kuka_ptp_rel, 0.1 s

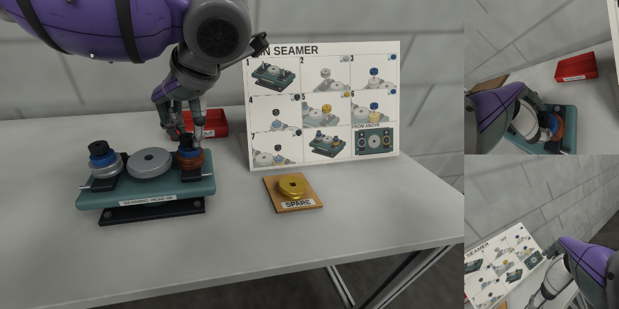R joints 52 69 23 121 -94 74 -106, 496 -300 228, 33 77 -55, 91 -42 -4, 96, tips 15 -12 123, 21 106 124, 4 106 125, -13 107 122. L joints 164 37 -116 111 90 -104 128, 505 202 138, -1 1 -100, -43 -90 0, 35, tips 15 -22 124, 24 -72 126, 6 -72 126, -10 -42 56. Torso joints 296. Base. Camera 204 25 343, 78 23 -59, 28 -96 0

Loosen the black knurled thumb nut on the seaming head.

R: PTP_REL {A1 0.12, A2 0.08, A3 -0.12, A4 -0.02, A5 0.02, A6 -0.03, A7 0.05}
L: PTP_REL {A1 -3.61, A2 5.26, A3 5.49, A4 3.24, A5 -4.63, A6 2.78, A7 -11.67}
L: GRIP(36.2)
L: SET_ring({ring_x 0.0, ring_y 1.0, ring_z 2.2})
